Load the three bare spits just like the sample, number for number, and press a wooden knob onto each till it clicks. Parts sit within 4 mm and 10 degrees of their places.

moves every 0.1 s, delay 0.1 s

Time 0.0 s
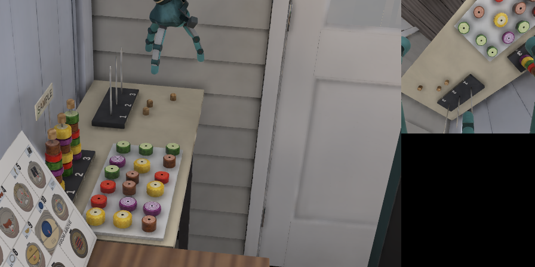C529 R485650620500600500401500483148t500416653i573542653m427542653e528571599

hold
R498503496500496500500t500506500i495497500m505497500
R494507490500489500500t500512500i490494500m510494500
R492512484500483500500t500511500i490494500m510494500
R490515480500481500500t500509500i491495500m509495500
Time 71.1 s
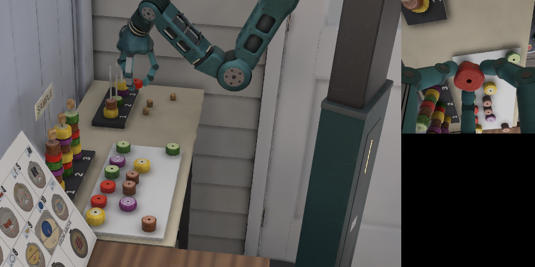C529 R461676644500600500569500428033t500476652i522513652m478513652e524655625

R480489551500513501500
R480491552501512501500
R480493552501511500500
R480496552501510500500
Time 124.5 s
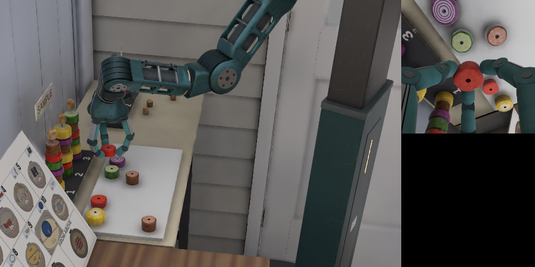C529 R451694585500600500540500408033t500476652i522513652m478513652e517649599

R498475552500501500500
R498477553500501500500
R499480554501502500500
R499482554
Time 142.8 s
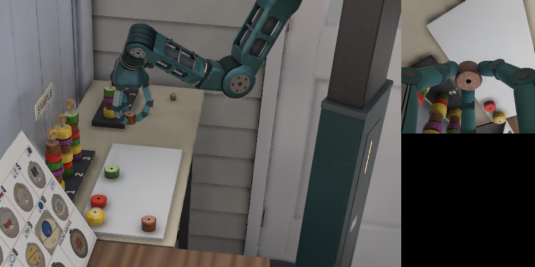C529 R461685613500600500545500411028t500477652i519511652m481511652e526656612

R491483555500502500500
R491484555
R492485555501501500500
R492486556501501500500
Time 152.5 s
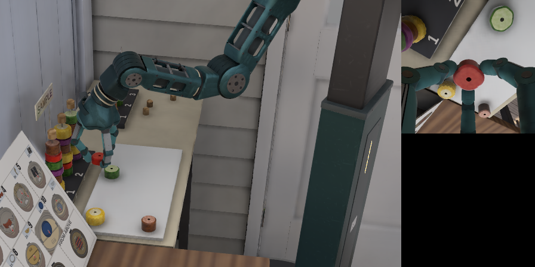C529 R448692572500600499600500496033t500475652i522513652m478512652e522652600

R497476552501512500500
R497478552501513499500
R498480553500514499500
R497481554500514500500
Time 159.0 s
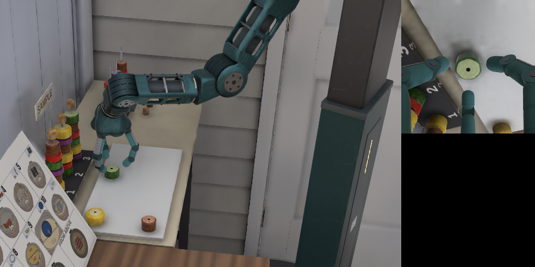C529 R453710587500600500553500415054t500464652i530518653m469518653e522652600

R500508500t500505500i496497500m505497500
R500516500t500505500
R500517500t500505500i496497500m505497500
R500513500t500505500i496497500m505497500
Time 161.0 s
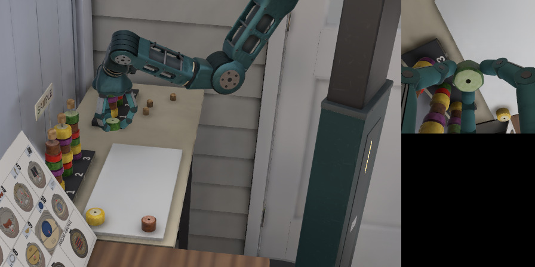C529 R451687607500600500552500415033t500475652i522513652m479512652e520653608

R498477551
R498479552
R498481553
R497483554
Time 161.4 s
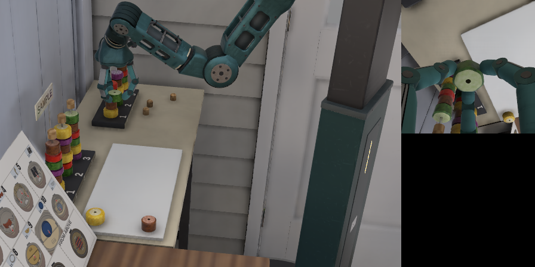C529 R450678629500600500552500415033t500475652i522513652m479512652e517652617

R497485554
R498487554
R498488555
R498490556500501500500
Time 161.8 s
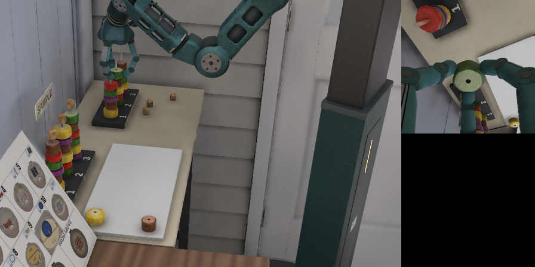C529 R449672652500600500552500415033t500475652i522513652m479512652e513649627

R498491556
R498494556
R498495556
R498497556
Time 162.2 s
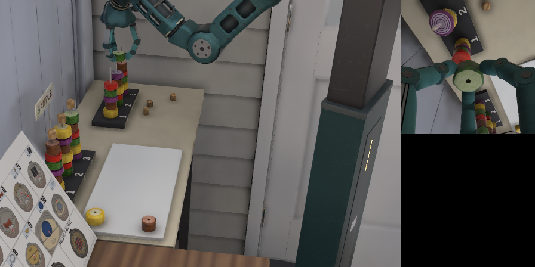C529 R447669675500600499551499414033t500475652i522513652m479512652e510644639

R498500556
R498503555
R498505552
R498506542
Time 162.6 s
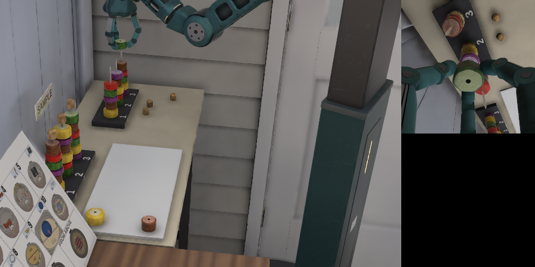C529 R446670698500600499551499414033t500475652i522513652m479512652e507637652

R498507530
R499504515
hold
hold
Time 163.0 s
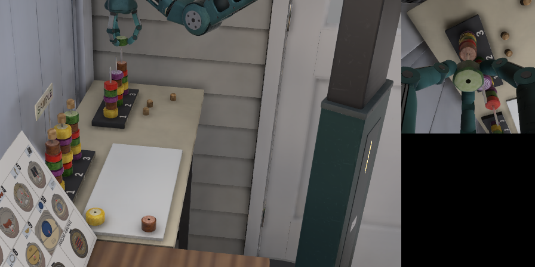C529 R446672706500600499551499414033t500475652i522513652m479512652e507634656

R500500499
R500501500
R500504500
R500508500
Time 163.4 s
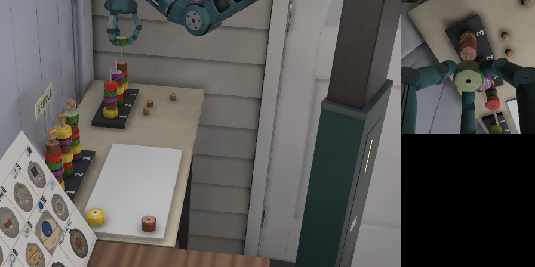C529 R446673706500600500551500414033t500475652i522513652m479512652e507634656

R500511500
R500514500
R500521500
R500527500
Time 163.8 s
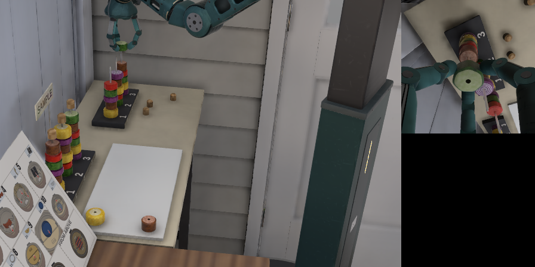C529 R446679706500600500551500414033t500475652i522513652m479512652e508635655

R500525500
R500518500
R500510499
hold
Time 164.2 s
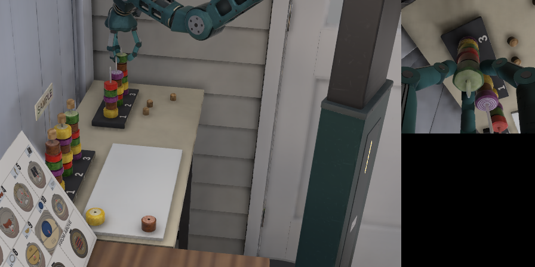C529 R446687706500600500551500414033t500475652i522513652m479512652e509637654

hold
hold
Rt500502499i497498499m503498499
R500500500t500501500i499500500m501500500
Rt500499500i501501500m499500500
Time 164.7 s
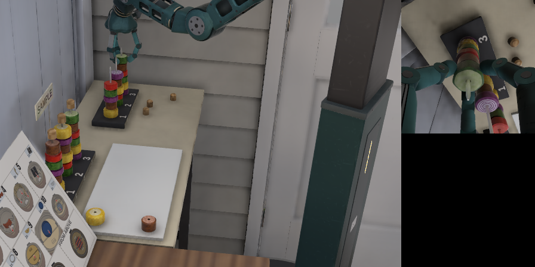C529 R446687706500600500551500414034t500474652i522513652m479512652e509637654

R500497501t500498500i502501500m499501500
R500486501t500497500i502501500m498501500
R500473500t500497500i502501500m498501500
R501463494t500494500i505503500m494504500
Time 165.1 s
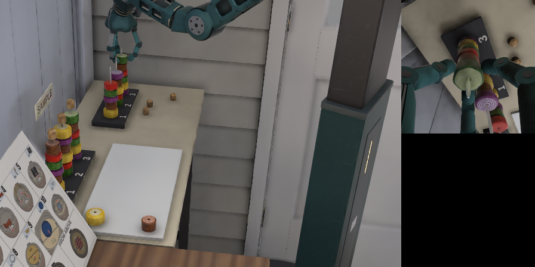C529 R446683707500600500551500414039t500472652i524514653m477513653e508636655

R503460484
R506470467
R509484452500499499500
R510496443
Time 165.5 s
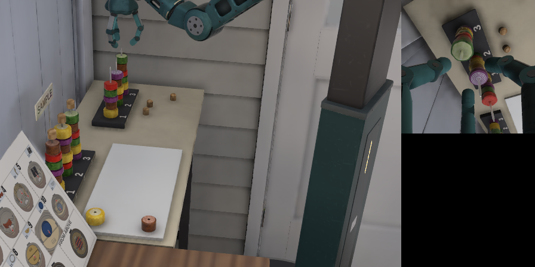C529 R448670697499600500551500414050t500467652i529517653m471517653e509640649

R510502441500499499500
R511507442
R511509443499499499500
R510511442499499500500
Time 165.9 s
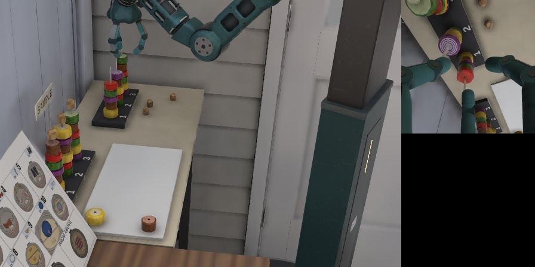C529 R452670673500600501552501415050t500466652i529517653m471517653e515649636

R510512442499498500500
R511513443
R510513444
R510514444500499499500
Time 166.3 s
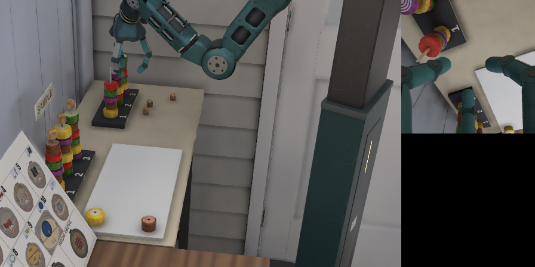C529 R457675649499600500554501416050t500466652i529517653m471517653e522655624

R510514444
R510514444499498500500
R510515444499498500500
R510515444
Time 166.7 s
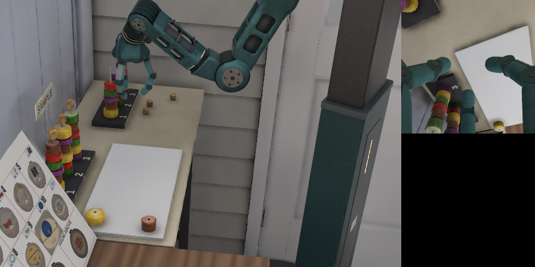C529 R462681626500600500556501417050t500466652i529517653m471517653e529658615

R510516444499499499500
R510516445499498500500
R510516445
R511516444
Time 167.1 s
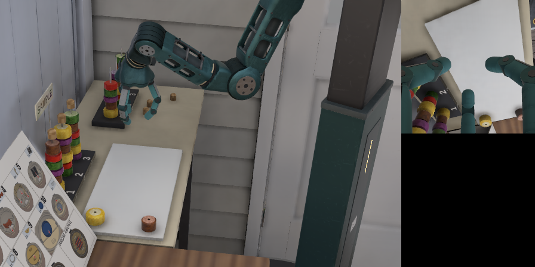C529 R466688603500600500558501418050t500466652i529517653m471517653e533658608

R510516444499499499500
R510516445
R510516445500498500500
R510516445
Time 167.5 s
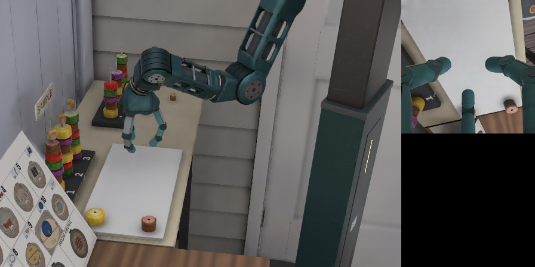C529 R471695579500600500559500419050t500466652i529517653m471517653e533657599

R509516444499499500500
R510516444
R510517445499499500500
R510517445
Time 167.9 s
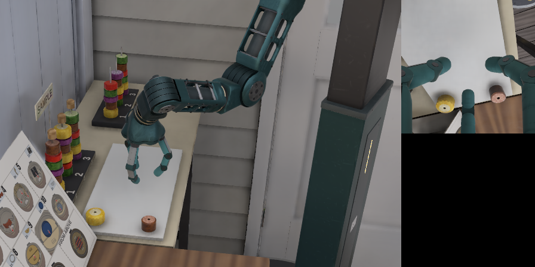C529 R476702556500600501560501420050t500466652i529517653m471517653e531652587

R510516447499499500500
R508513457
R505509470
R503505484
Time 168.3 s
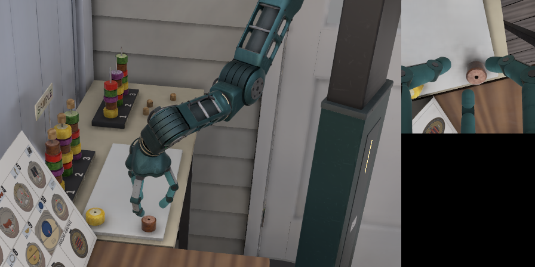C529 R480708536500600501561501421050t500466652i529517653m471517653e529644574

hold
hold
hold
hold
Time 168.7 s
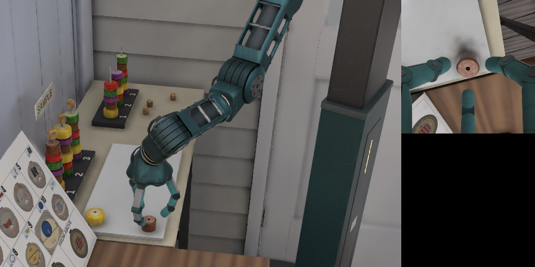C529 R480709534500600500561500421050t500466652i529517653m471517653e529643573

hold
R500508500t500505500i495497500m505497500
R500516501
R500518501t500505500m505497500
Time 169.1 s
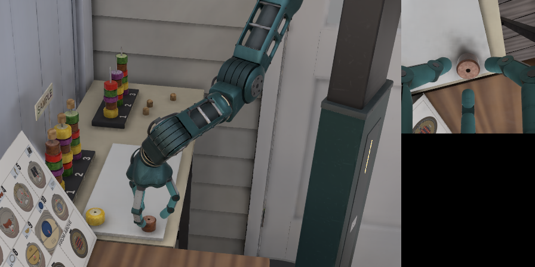C529 R480712534500600500561500421043t500470652i526515653m474515653e528643573

R500514500t500505500i495497500m505497500
R500507500t500505500i495497500m505497500
Rt500505500i495497500m505497500
Rt500505500i495497500m505497500
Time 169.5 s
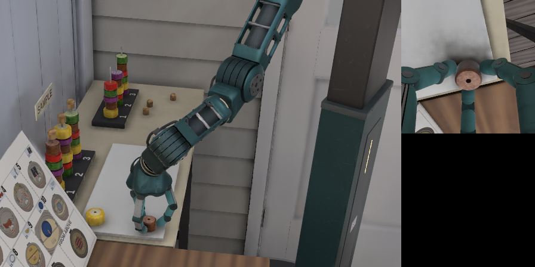C529 R480716534500600500561500421031t500476652i521512653m479512653e528642572

Rt500505500i495497500m505497500
Rt500502499i496498498m504497498
Rt500505497i492496495m508495495
R500499500
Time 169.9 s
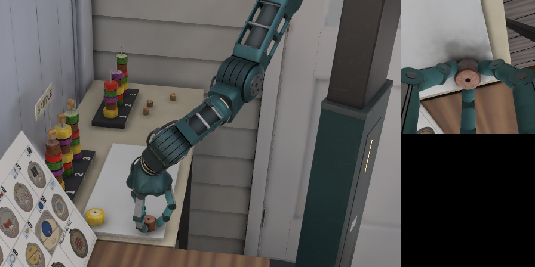C529 R480715534500600500561500421028t500477653i519511653m481511653e528642572

R500489500i493496497
R499476502m506496497
R497467512i494496498
R493464525
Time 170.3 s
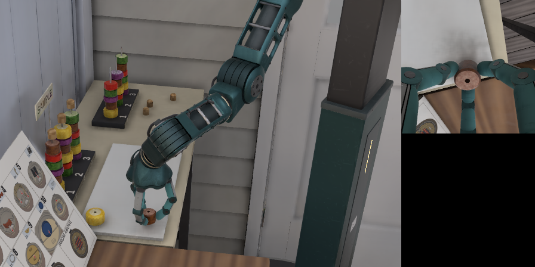C529 R479707535500600500561500421027t500477652i519511652m481511652e529644575

R490468538
R488473546
R487478551
R486480552
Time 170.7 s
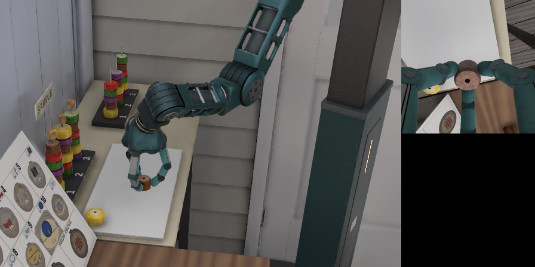C529 R475695553500600499561499421027t500478652i519511652m481511652e530651586

R486482552501499500500
R486483552
R486484552
R486485552
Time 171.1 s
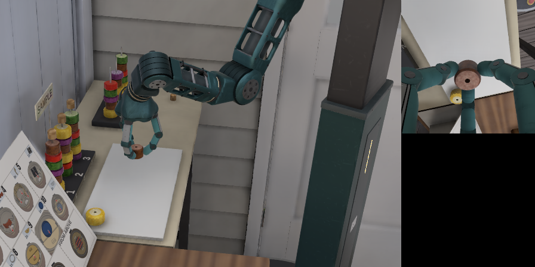C529 R468688575500600500561500421027t500478652i519511652m481511652e529655597

R486486553
R485486553
R486486553
R486487553
